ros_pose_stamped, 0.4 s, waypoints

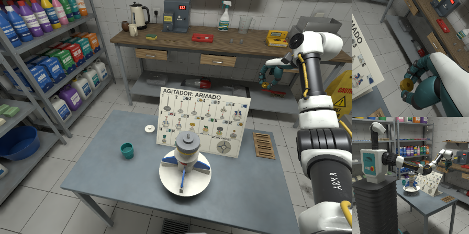R 546 -585 342, 4 0 -100, 100 8 4, 20, tips 15 28 124, 24 65 125, 6 63 125, -10 43 56, -22 42 51. Base. Head -18 42. Camera 89 -38 733, 68 -22 -70, -31 -95 0
pose: {position: {x: 0.5462, y: -0.5849, z: 0.3419}, orientation: {x: 0.678, y: 0.735, z: 0.014, w: 0.013}}
gripper: {position: 0.0203}
thumb: {thumb_x: 0.0150, thumb_y: 0.0284, thumb_z: 0.1241}
index: {index_x: 0.0235, index_y: 0.0646, index_z: 0.1254}
middle: {middle_x: 0.0057, middle_y: 0.0628, middle_z: 0.1249}
ring: {ring_x: -0.0100, ring_y: 0.0432, ring_z: 0.0558}
little: {little_x: -0.0218, little_y: 0.0417, little_z: 0.0513}
base: {forward: 0.0000, left: 0.0000, turn_left: 0.000}
head: {pan: -0.313, tilt: 0.734}

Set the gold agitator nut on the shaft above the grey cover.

pose: {position: {x: 0.5464, y: -0.5817, z: 0.3439}, orientation: {x: 0.678, y: 0.735, z: 0.013, w: 0.014}}
gripper: {position: 0.0057}
thumb: {thumb_x: 0.0170, thumb_y: 0.0487, thumb_z: 0.1175}
index: {index_x: 0.0217, index_y: 0.0522, index_z: 0.1216}
middle: {middle_x: 0.0062, middle_y: 0.0545, middle_z: 0.1209}
ring: {ring_x: -0.0101, ring_y: 0.0435, ring_z: 0.0556}
little: {little_x: -0.0211, little_y: 0.0408, little_z: 0.0520}
base: {forward: 0.0056, left: 0.0607, turn_left: -0.057}
head: {pan: -0.312, tilt: 0.734}
